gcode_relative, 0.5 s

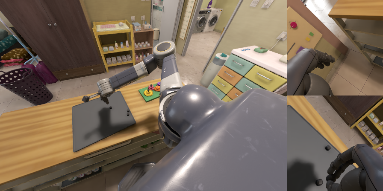R 540 -208 909, 0 0 -100, 97 -22 0, 10, tips 16 33 124, 24 58 125, 7 58 125, -10 43 56, -22 41 51. L 331 410 875, 0 0 -100, -87 -50 0, 96, tips 15 12 123, 21 -106 124, 4 -106 125, -13 -107 122, -28 -104 102. Base. Head -50 48. Camera 84 -61 1420, 43 -51 -74, -76 -65 0

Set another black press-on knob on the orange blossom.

T1 G91 G1 X-33.6 Y-112.6 Z0.2 A0.2 B0.0 C-8.3 S0.0
